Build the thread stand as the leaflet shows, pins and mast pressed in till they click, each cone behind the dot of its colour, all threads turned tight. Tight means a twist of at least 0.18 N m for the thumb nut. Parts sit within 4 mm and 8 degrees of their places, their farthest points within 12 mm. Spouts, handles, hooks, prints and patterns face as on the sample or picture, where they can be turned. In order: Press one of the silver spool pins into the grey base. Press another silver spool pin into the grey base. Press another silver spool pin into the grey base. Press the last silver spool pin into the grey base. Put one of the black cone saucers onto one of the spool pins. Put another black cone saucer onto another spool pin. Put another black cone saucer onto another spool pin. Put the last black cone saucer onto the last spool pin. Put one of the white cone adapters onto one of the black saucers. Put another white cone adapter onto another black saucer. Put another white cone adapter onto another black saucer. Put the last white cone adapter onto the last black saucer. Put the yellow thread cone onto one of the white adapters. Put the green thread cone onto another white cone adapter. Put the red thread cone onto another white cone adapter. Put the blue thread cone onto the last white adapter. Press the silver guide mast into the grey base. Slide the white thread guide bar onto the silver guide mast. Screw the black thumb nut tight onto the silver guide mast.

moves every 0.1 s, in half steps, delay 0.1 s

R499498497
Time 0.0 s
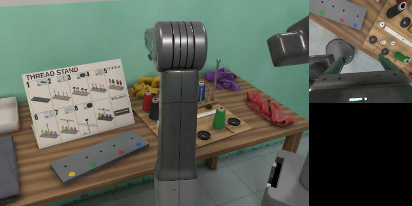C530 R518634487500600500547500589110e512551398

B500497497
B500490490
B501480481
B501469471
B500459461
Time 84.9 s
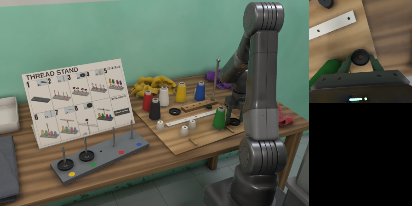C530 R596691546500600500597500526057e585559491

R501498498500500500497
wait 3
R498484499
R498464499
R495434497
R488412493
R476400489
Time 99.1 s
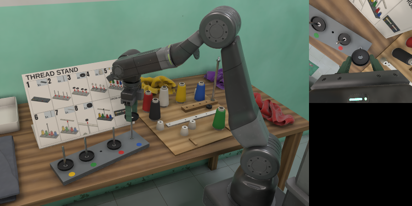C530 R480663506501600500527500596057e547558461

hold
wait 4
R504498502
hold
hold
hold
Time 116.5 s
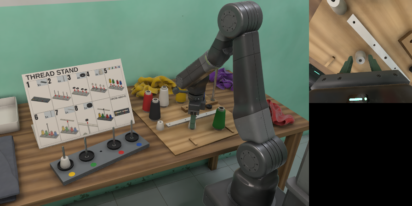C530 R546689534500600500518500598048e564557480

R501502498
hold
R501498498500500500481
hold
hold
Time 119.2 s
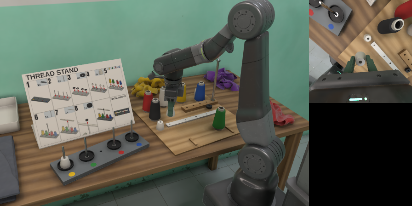C530 R518665518501600500518499598034e567551461

R404482446
R404482446
R404484446
R406484447
R406484447
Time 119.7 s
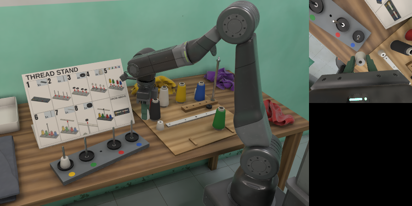C530 R492660503501600500518499598034e557553457

R407484445
R407484445
R406484447
R404488446
R404494446
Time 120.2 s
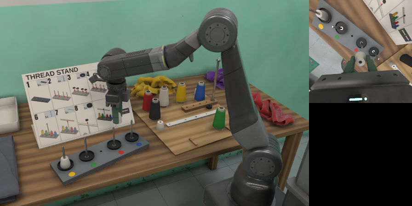C530 R466656488501600500518500598034e544558454

R406500447
R411510450
R421522453
R447532467
R475532484
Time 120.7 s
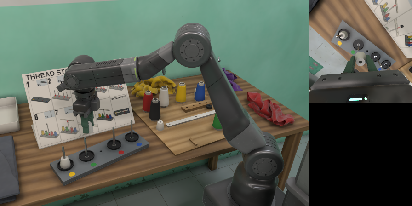C530 R442659475501600500518500598034e527568450

R493518496
hold
hold
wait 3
R504496502
hold
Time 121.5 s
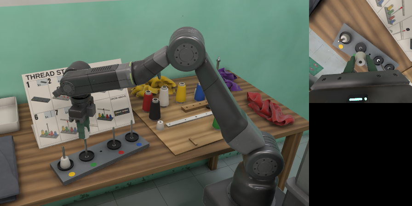C530 R440663474500600500518500598034e523570449

hold
hold
R503508499
R504520497
R503532499
R503540499
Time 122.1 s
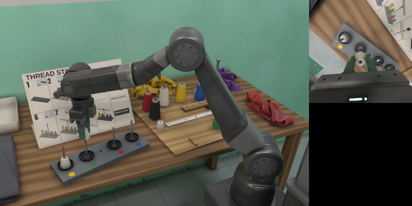C530 R440665474500600500518500598034e523571449

R502558501
R503572499
R503570499
R503554499
R503534499
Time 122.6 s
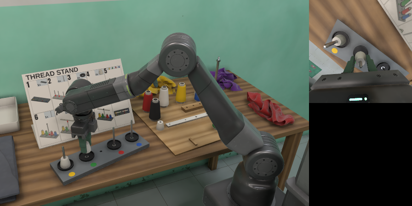C530 R441679474501600500518500598034e517575450

R503520499
R502508501
hold
hold
hold
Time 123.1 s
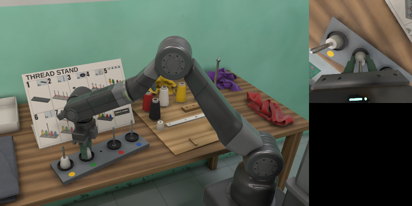C530 R441686474500600500518500598034e515577450

R503498499500500500510
hold
hold
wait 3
R501488498500500500504
R501472498
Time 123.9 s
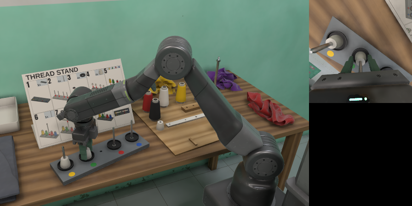C530 R441686474500600500518500598044e515577450

R502444501
R504416502
R510398510499502502500
R525396525500506500500
R543414546500512500500
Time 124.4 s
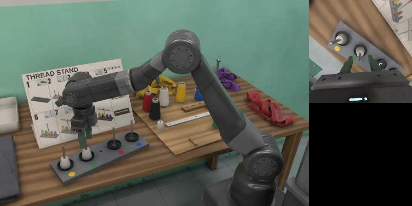C530 R441670475500600500519500598048e522571450

R559444564500516500500
R571470579500520500500
R575486584500522500500
R577496585500522500500
R577498585501522498500
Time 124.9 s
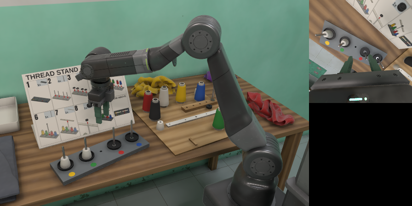C530 R456656492500600500534501594048e535563456

R577496585501522498500
R577496585502522501500
R577496585502520501500
R577498585501520498500
R577498585501522498500
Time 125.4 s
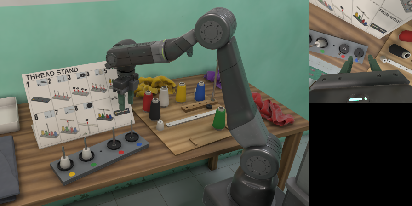C530 R477656515499600500552500586048e545559465

R578496583500522500500
R578496583500522500500
R577496585500522500500
R577496585501522498500
R577496585501522498500
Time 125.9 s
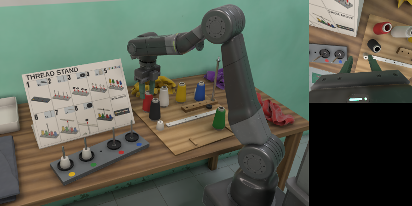C530 R497655538500600499568501573048e551559474

R575498584502522501500
R575496584502522501500
R578496583501522498500
R577496585501520498500
R575498584500520500500
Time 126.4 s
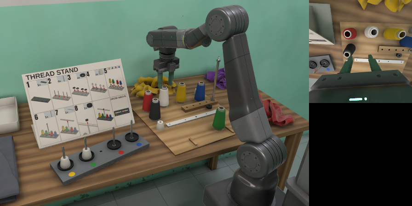C530 R517655561500600500582500558048e556562485

R576498582500522500500
R576496582503522499500
R575496584503522499500
R575496584500522500500
R577498585500522500500
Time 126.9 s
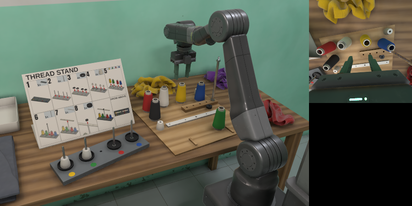C530 R537654584500600500591500541048e561568499

R575502584501522498500
R574508581503522499500
R566530575502518501500
R556558560500516500500
R537584541500510500500
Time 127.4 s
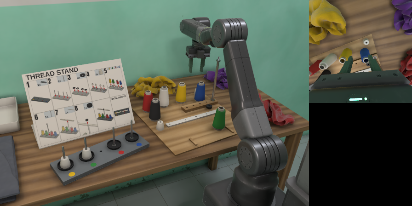C530 R556657607500600500598500522048e567579516

R517598518503506499500
R504590505
R501564498
R501534498
R499514497500500500500
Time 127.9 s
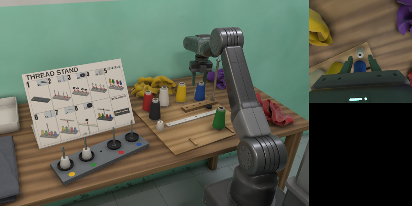C530 R561679613500600500599500517048e568589525

hold
hold
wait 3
R497498496
hold
hold
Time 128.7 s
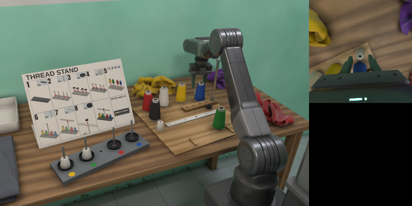C530 R561681613500600500599500517048e567590526

hold
R499506497
R498518499
R498532499
R500540500
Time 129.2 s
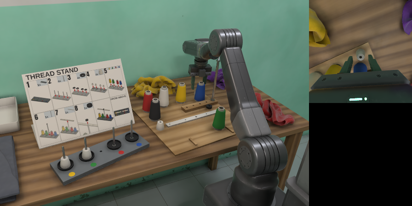C530 R561684613500600500599500517048e567590526

R501534498
R501520498
R499506497
R499502497
hold
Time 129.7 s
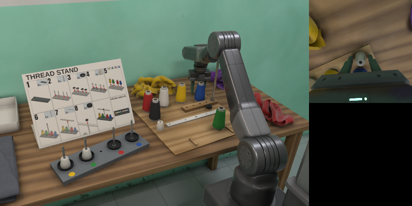C530 R561690613500600500599500517048e567593528

R501498498500500500481
hold
hold
hold
hold
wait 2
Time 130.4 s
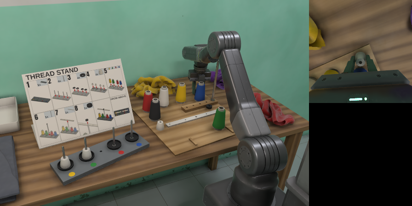C530 R561690613500600500599500517033e567593528

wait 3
R499482497
R499462497
R497434494
R492412489
R483400477
R474400468
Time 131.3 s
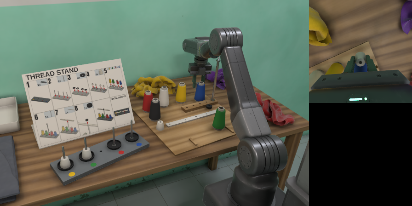C530 R560678612500600500599500517033e567588524

R462412452
R455424441
R445440429
R439456424
R433472418
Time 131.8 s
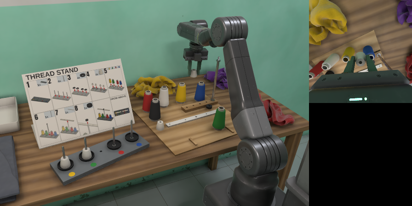C530 R550656599500600500599500517033e565574510

R432484415
R432494415
R434500416
R432502415
R433502414
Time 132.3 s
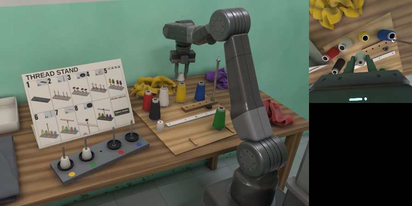C530 R532653577500600500599500517033e560564493

R433502414
R434504416
R434504416
R432504415
R432502415
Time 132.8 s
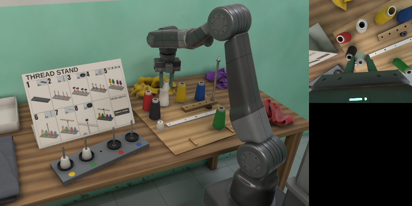C530 R514654554500600500599500517033e557559480

R434504416
R434504416
R435502415
R435502415
R434504416
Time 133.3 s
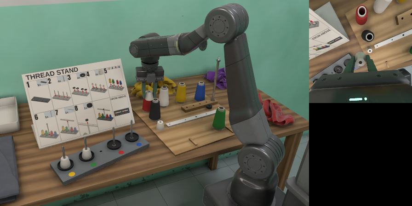C530 R495655532500600500599500517033e552558470

R434506416
R434506416
R434506416
R434508416
R437514418
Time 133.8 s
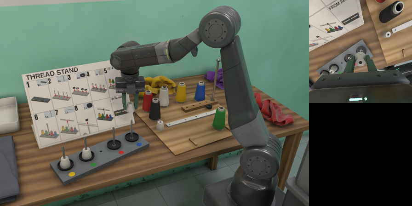C530 R477657509500600500599500517033e546558462

R443518426
R459520446
R478520470
R492512489
hold
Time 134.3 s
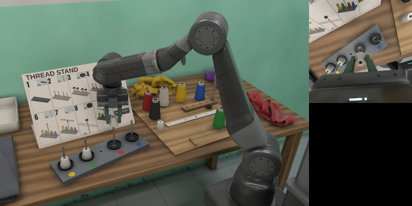C530 R464662493500600500599500517033e538561456

hold
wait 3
R504498500
hold
hold
hold
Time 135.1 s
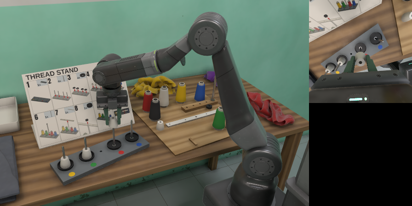C530 R464663493500600500599500517033e538561456

R502508501
R502520501
R502532501
R503540499
R503558499
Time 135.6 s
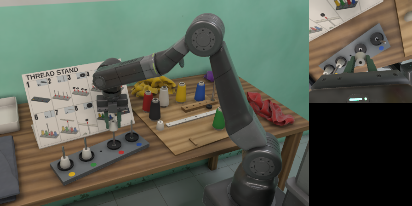C530 R464668493500600500599500517033e536562457

R501572498
R503570499
R502552501
R502534501
R503520499
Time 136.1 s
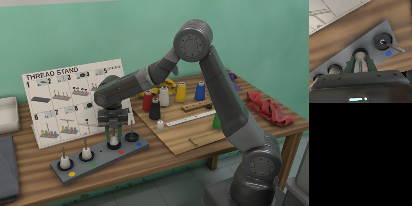C530 R464684493500600500599500517033e529568459

R503508499
hold
hold
R501498498500500500511
hold
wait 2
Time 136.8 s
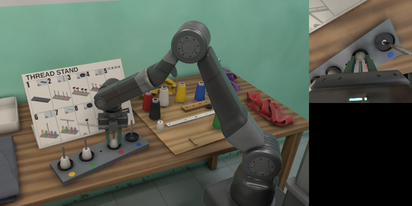C530 R464686493500600500599500517033e527569459

hold
hold
R502490501500500500504
R502476501
R503452499
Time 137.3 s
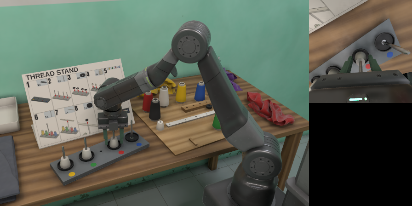C530 R464685493500600500599500517048e527568459

R503426499
R509408505500502500500
R520402513500506500500
R538416527500514500500
R558442545500522500500
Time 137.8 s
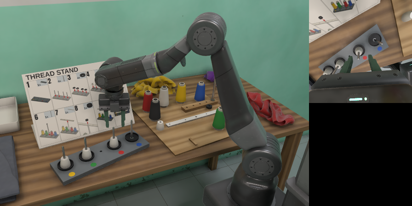C530 R466664495500600500599500513048e537562457

R573470558500526500500
R582492563500528500500
R583504565500530500500
R583508565500532500500
R582508563501530498500
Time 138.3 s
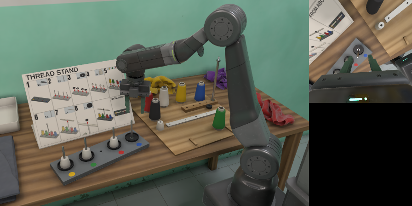C530 R486659511500600499599500488048e550556461

R584510564501530498500
R579522561500528500500
R573540558502528501500
R559560546501522498500
R540576531501514498500
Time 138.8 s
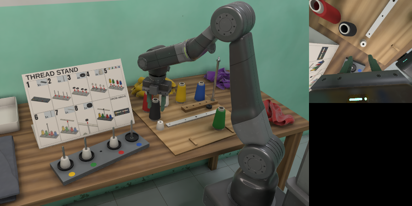C530 R506666527499600500592500462048e556556468

R521574516500508500500
R511554506
R504530500
hold
hold
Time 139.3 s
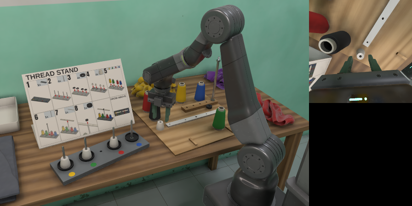C530 R510681530500600499590500457048e551560475

R501498498
hold
hold
hold
R501498498
R499498497
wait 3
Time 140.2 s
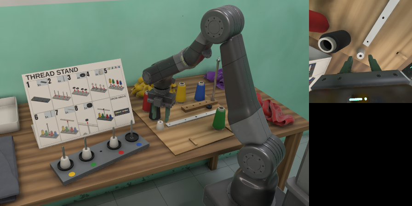C530 R510681530500600500590500457048e551560475

R503508499
R503520499
R502534501
R500540500
R501534498
R501520498
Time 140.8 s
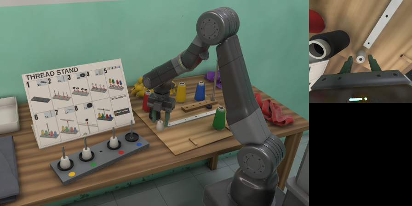C530 R510688530500600500590500457048e547562478

R503508499
hold
hold
R501498498502500501481
hold
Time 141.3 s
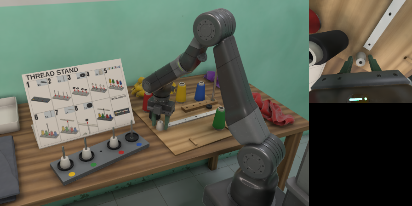C530 R510691530500600500590500457048e546563479

R501498498500500500500
hold
hold
hold
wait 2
R503482499
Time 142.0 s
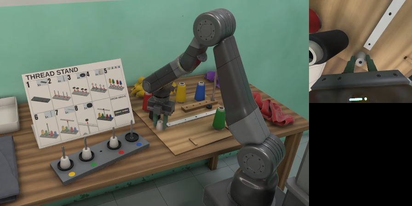C530 R510691530500600500590500457033e546563479

R499464497
R487438486
R470422472500498500500
R452418458500496500500
R439430449500494500500
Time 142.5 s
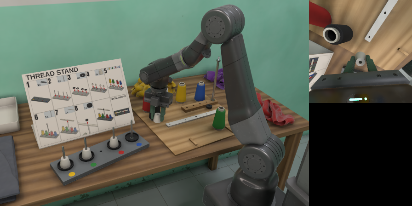C530 R505677526500600500591500458033e551559473

R431440442500494500500
R427448438500494500500
R427458438500494500500
R430468439499494502500
R449486456499494502500
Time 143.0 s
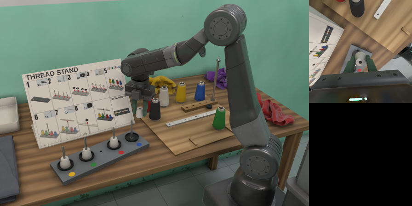C530 R486663511500600501593500463033e550557463

R470502475
R488508489
hold
hold
hold
hold
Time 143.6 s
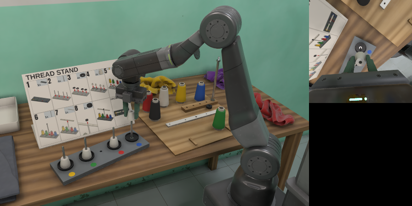C530 R480663506500600500594500465033e547558460

hold
hold
R504498502
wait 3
R503508499
R501520498
R501532498
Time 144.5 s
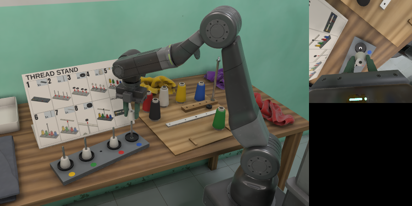C530 R480663506500600500594500465033e547558461

R503540499
R503558499
R502572501
R503570499
R503554499
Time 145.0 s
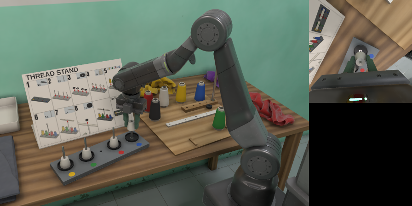C530 R480677506500600500594500465033e540561463

R503534499
R503518499
R503508499
hold
hold
